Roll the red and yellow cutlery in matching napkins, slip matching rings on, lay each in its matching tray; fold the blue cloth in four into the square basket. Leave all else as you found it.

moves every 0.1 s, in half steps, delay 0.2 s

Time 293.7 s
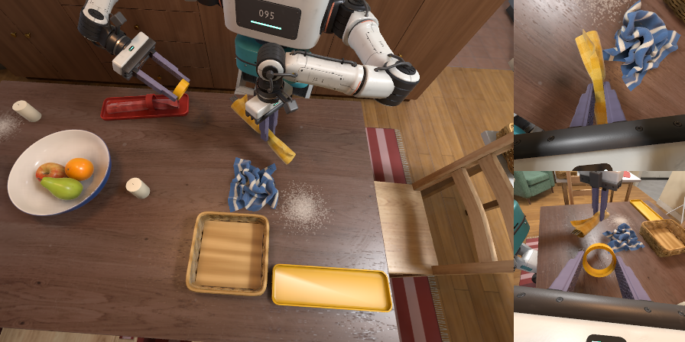C565 R446638381580551467459504409059e381614477 L511659356503600495429499429018e583605359

R547498486494496490500 L514500499502472504500
R547500486494496490500 L512500500502474504500
R545498486492496490500 L512500500502474502500
R541498488492496492500 L512500498502474502500
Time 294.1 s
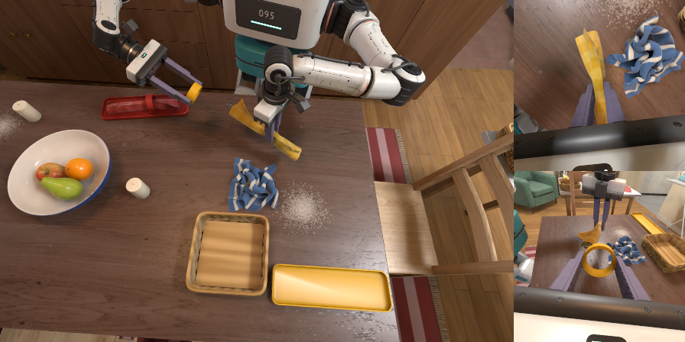C565 R457638378584543467463503407059e381616473 L514659356502600498446499416018e586605359

R536500489494498492500 L510500498502478502500
R526500491496498494500 L508498500502484502500
R514500495 L504498500502490500500
R506500498498500498500
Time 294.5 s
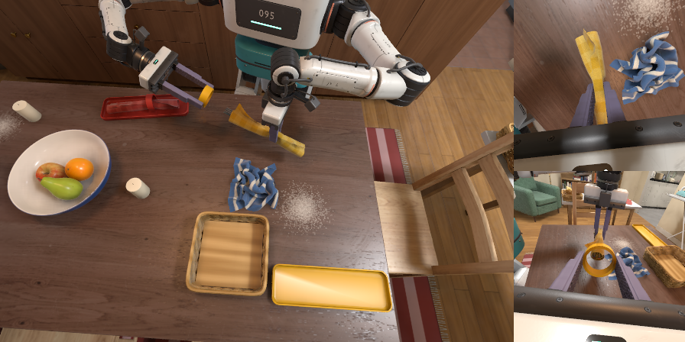C565 R465638375588535467465500406059e381618468 L517660356500600500462500407018e590606360

Re500494500
R500500500500500500500 L500500500
hold
R500500500
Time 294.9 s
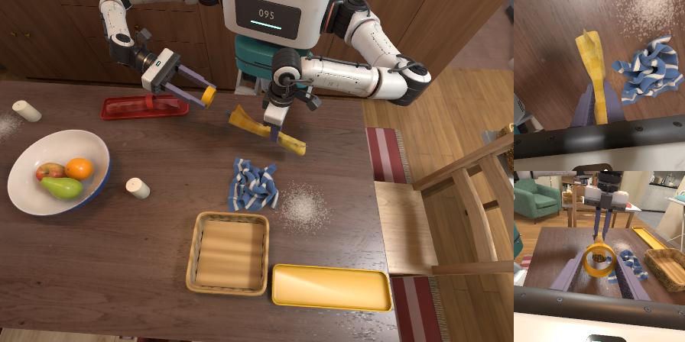C565 R467638374588534467465500406059e382618467 L517659356500600500465501406018e590606360

hold
R502500500500502502500
R504500498500504504500 L500500496
R506502494500508506500 L500500492
R508504488500514510500 L500500488
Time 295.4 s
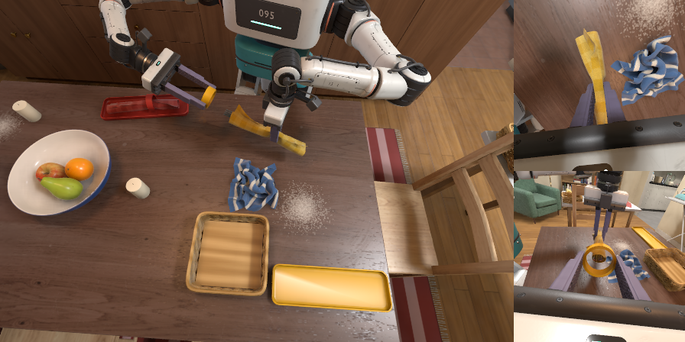C565 R467638374588535467465500406059e381618467 L517660356500600501465501406018e590606360

R513504486499518516500 L499500484
R515504487501520518500 L499500482
R515504487501522518500 L499500482
R515506485499522516500 L499498482
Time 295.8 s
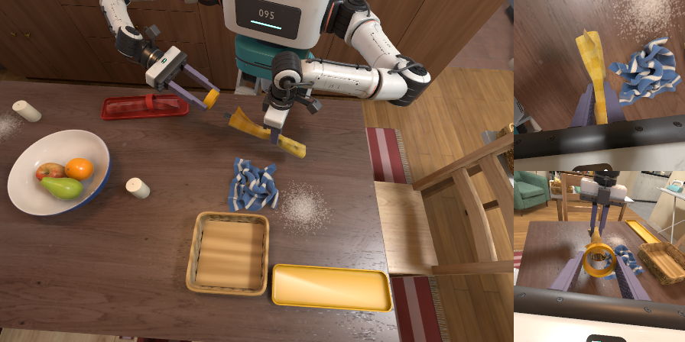C565 R469639372581541459456496410059e381615468 L517660353500600501465501406018e590606360

R515504485499522516500 L501498480
R515504487499522518500 L501500480
R515504487499522518500 L499500482
R515504487501522518500e514456461 L499500482498500500500
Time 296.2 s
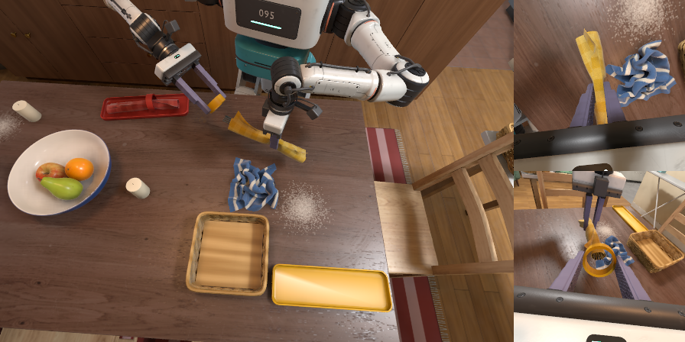C565 R472640369567551446443490419059e382609465 L517659349500600501465501406018e589606360

R513504486501522518500 L499500480
R511502484499524518500 L499500480
R511502484499524516500 L499500482
R513502486499522516500 L499500482
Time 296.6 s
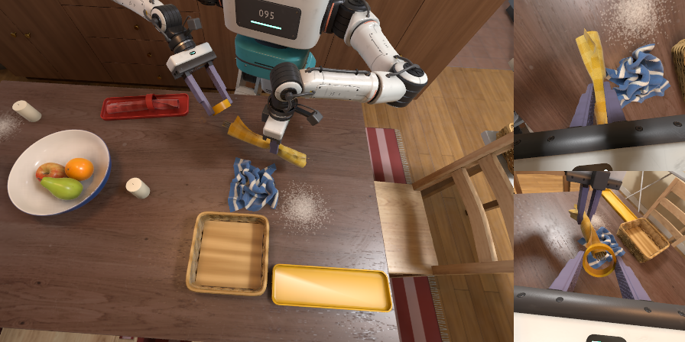C565 R476641366549560437432481429059e384600457 L517660345500600500465500406018e588607360

R512502488499522516500 L499498482
R510500488499520516500 L499500484
R508500490500516512500 L501500486
R506500494500510508500 L500500490
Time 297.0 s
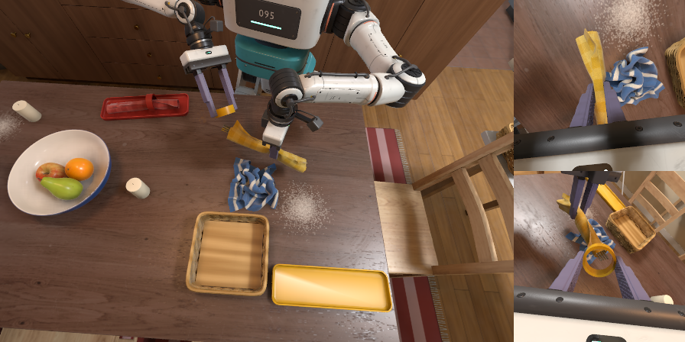C565 R478641363529564429424471442059e391593443 L516659340500600500465500406018e587607359

R504500498500506504500
hold
hold
hold
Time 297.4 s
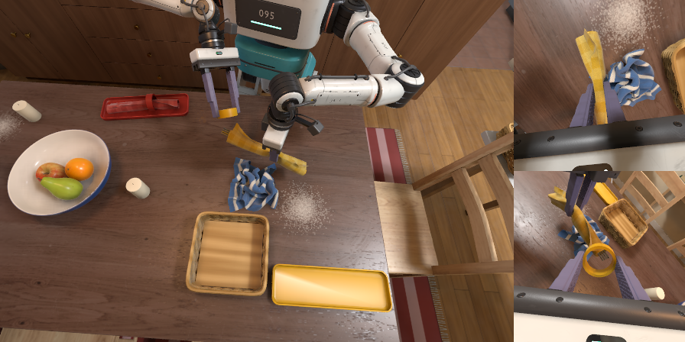C565 R480641361518566427421465449059e397589436 L516660338500600500465500406018e587607359

R500502500
R502504498
R504506494
R508508492
R508508492e510496488
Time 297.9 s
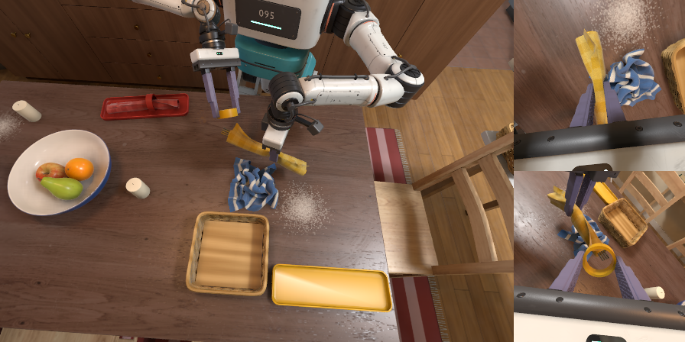C565 R480642361518566427421465449059e397589435 L516660338500600500465500406018e587607359

R508510492
R506508492
R502510492
R500508492
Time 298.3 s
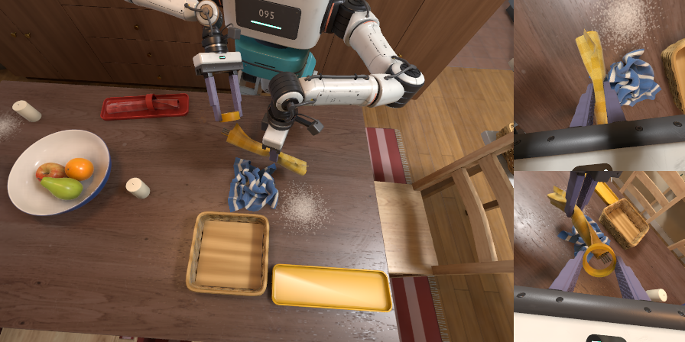C565 R482644360518566427421465449059e399589433 L516660338500600500465500406018e587607359

R500508494
R500506494
R500506494
R498506494
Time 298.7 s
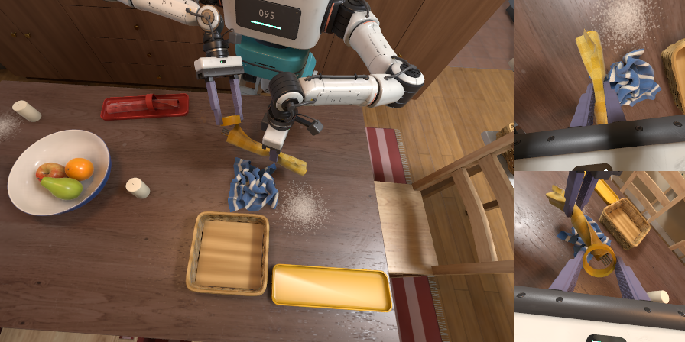C565 R482646358518566427421465449059e399590431 L516660338500600500465500406018e587607359

R496506496
R496506496
R498506494
R496504494
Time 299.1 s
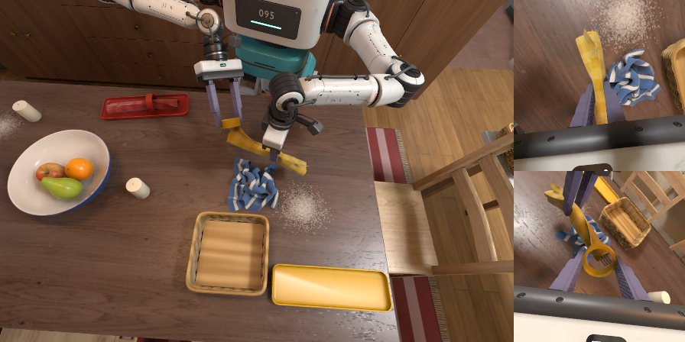C565 R482647357518566427421465449059e399591431 L516660338500600500465500406018e587607359

R496504496
R496504496500498498500
R496506494
R496506494500496498500
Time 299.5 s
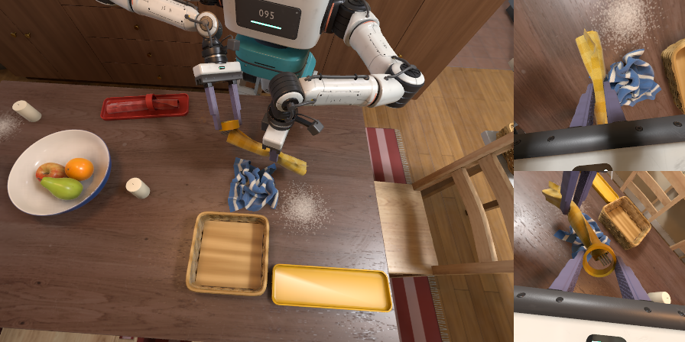C565 R481648355518566427421465449059e399592431 L516660338500600500465500406018e587607359

R496504494500496496500
R498504496498494492500
R498502496498490490500
R498502496498490492500
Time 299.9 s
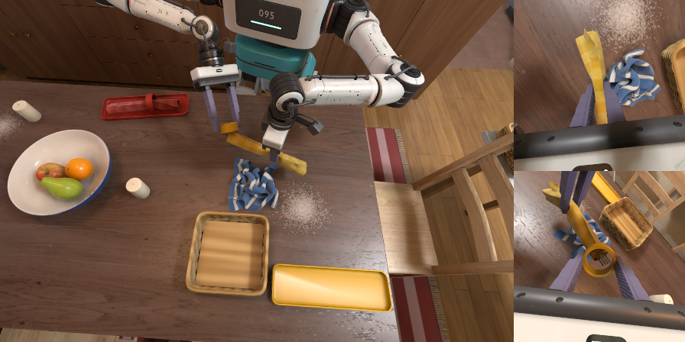C565 R480649354522565428422467447059e397594432 L516660338500600500465500406018e587607359

R498502498498492492500
R500502498498494494500
R500500498500496496500
R500500500
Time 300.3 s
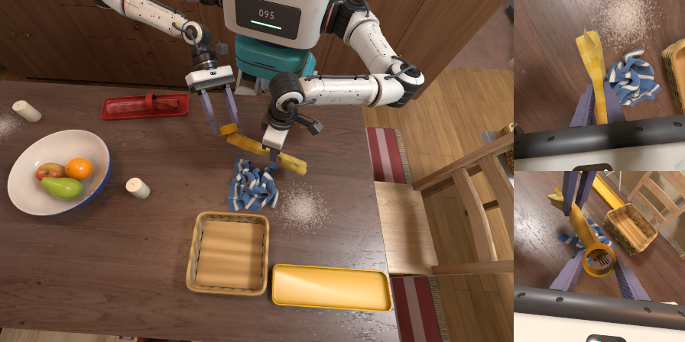C565 R480650353531563429424472442059e393598437 L516660338500600500465500406018e587607359

hold
hold
hold
R500500500500498498500
R500500500500496498500
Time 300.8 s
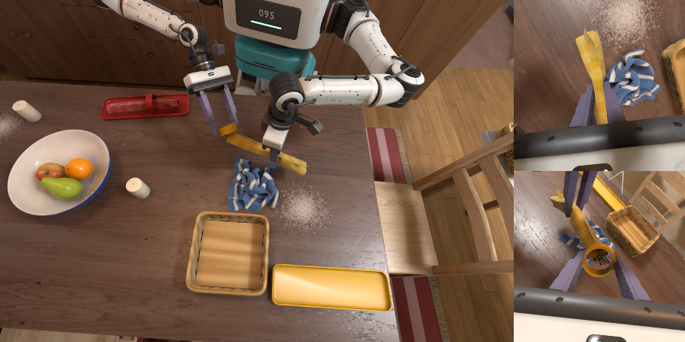C565 R480650353534562429424473440059e392599438 L516660338500600500465500406018e587607359

R500502498498494494500
R502502498498490490500
R502502498498488490500
R500500498498488488500
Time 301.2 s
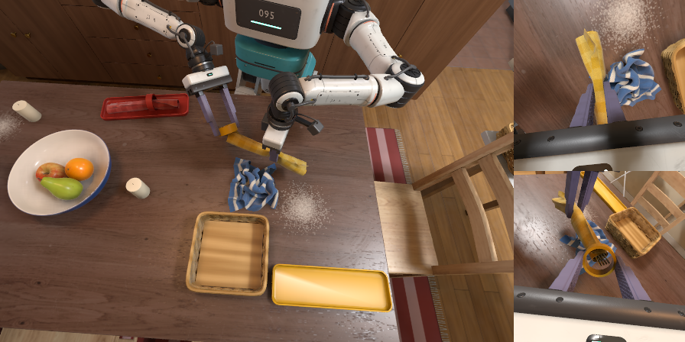C565 R480650353537561430425475439059e391600439 L516660338500600500465500406018e587607359

R502502498498486488500
R502502498498486488500
R502502498498488488500e496498512
R500500498498488488500
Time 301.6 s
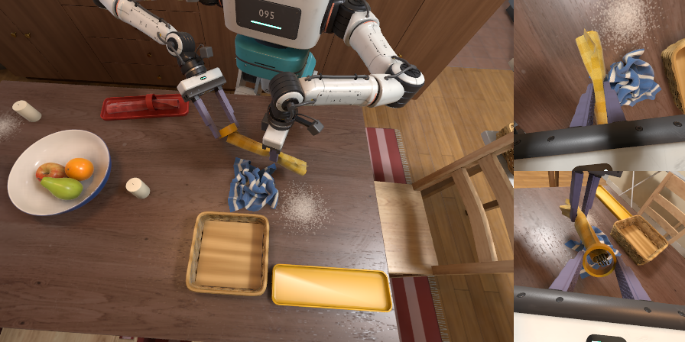C565 R480651353549557434430480431059e389602443 L516660338500600500465500406018e587607359

R502500500498486488500
R500500498498486488500
R498500494498488488500
R500502496498488488500e494538504
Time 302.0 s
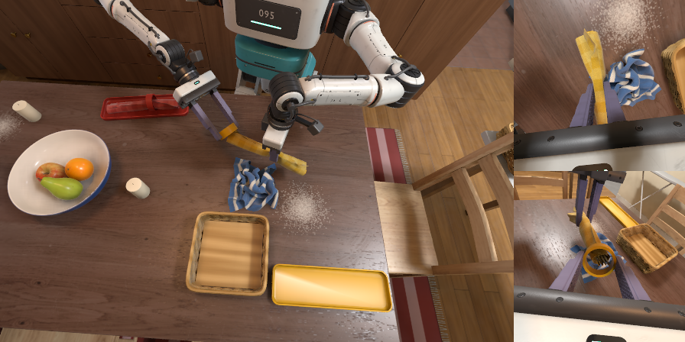C565 R481651352561551439436486425059e388602446 L516660338500600500465500406018e587607359

R504502498498488488500
R504500498496486488500
R502502498496486488500
R502502498498488488500
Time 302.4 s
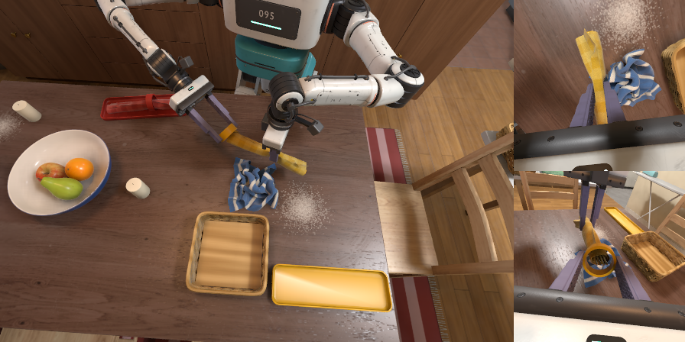C565 R481651351570544444442491419059e387610447 L516660338500600500465500406018e587607359

R504500498498488488500
R504500498496486488500
R504500498496486488500
R506500498498488488500
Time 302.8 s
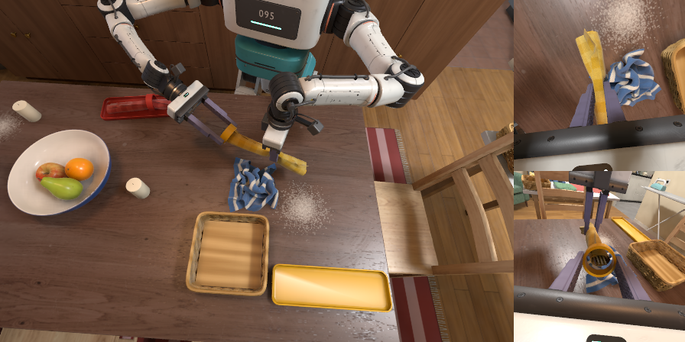C565 R482651351580536451449495414059e387622447 L516660338500600500465500406018e587607359

R506502498498488488500
R506502496498488488500
R508500496498490490500
R510500496498492492500
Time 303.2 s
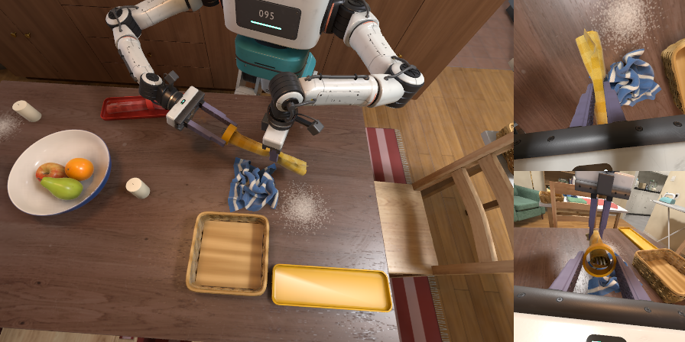C565 R483651350587527459458498409059e389631445 L516660338500600500465500406018e587607359

R512502496498494496500
R512502494500496498500e512518488
R514504495500498498500e512520490
R514502495500498496500e512518490
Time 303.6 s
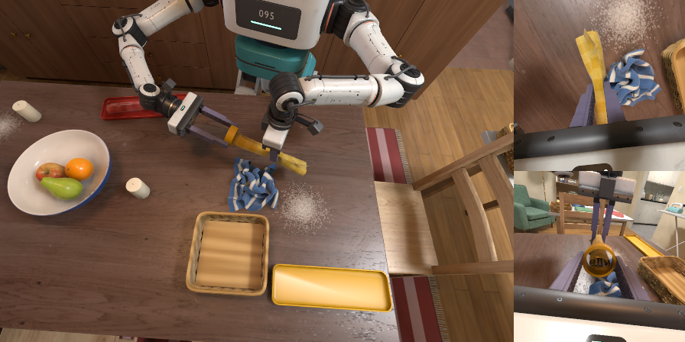C565 R485651349591521465464499407059e392636441 L516660338500600500465500406018e587607359

R512502494e512518490
R512502494500498498500e512518490
R508502496e508510492
R504500498
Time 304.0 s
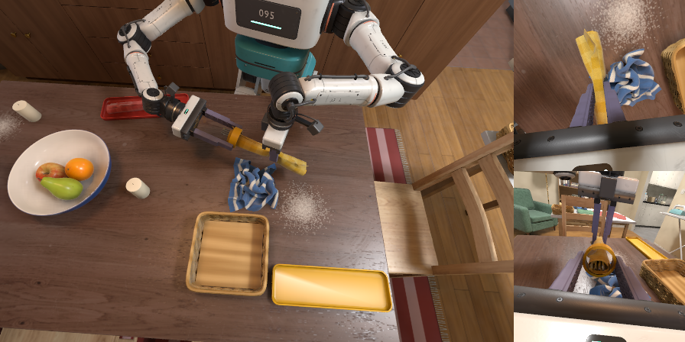C565 R488652348592520467466500406059e395640439 L516660338500600500465500406018e587607359

hold
hold
R502500498
R504500498
R510502496
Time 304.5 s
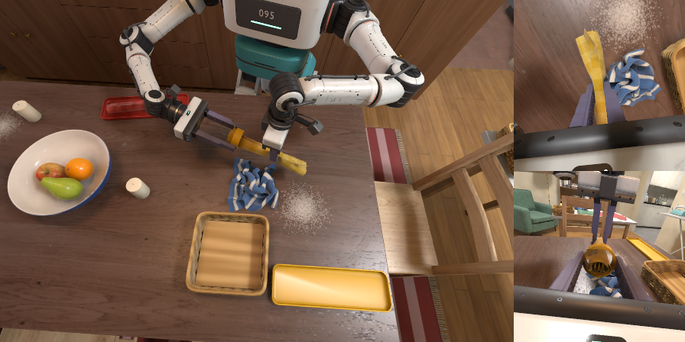C565 R489652348593519467467501406059e396642438 L516660338500600500465500406018e587607359

R514502497
R514502495
R516504495
R518504493
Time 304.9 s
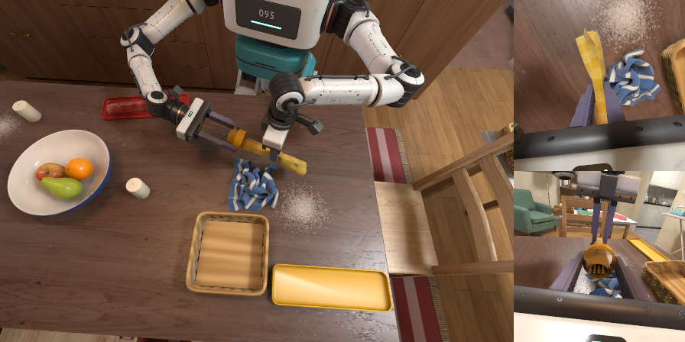C565 R491653347593519467467501406059e397642437 L516660338500600500465500406018e587607359

R516504493
R516502493
R516502495
R516502495
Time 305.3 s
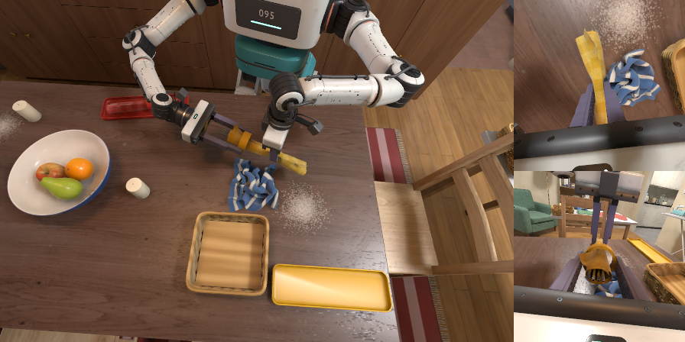C565 R495653345593519467467501406059e399643435 L516660338500600500465500406018e587607359

R514502495
R514502495
R514502495
R514502495e506496488
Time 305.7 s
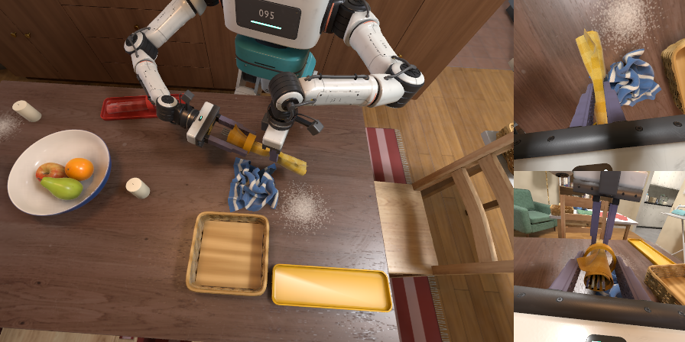C565 R498654344593519467467501406059e400643433 L516660338500600500465500406018e587607359

R514502495e506496488
R514502497e506500490
R512502496e506500492
R510502494
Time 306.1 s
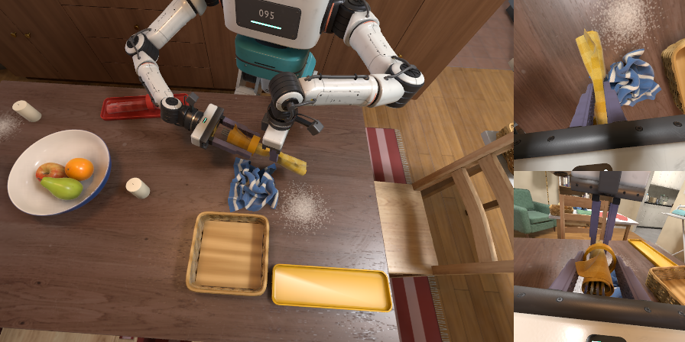C565 R501654343593519468467501406059e402643430 L516660338500600500465500406018e587607359

R510502494
R508502498
R504500500
R502500500
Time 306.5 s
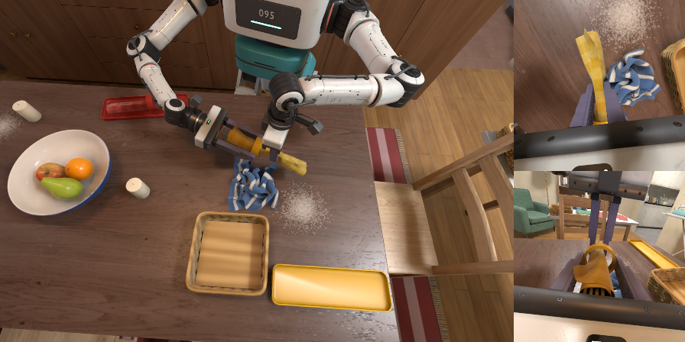C565 R504655342593519467467500406059e404643429 L516660338500600500465500406018e587607359

hold
hold
R498506500
R498510500500498500511
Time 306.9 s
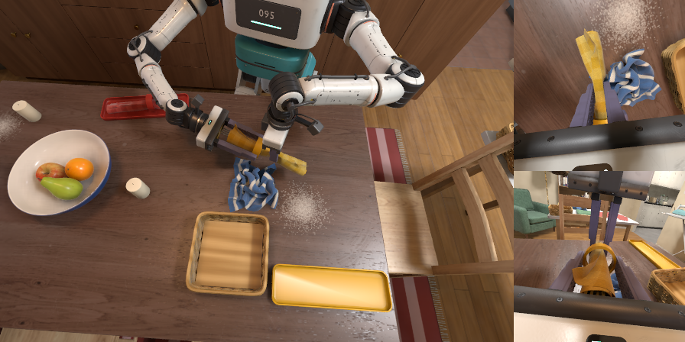C565 R505655342593519467467501406059e404643428 L516660338500600500465500406018e587607359

hold
hold
hold
R500500500500502500525
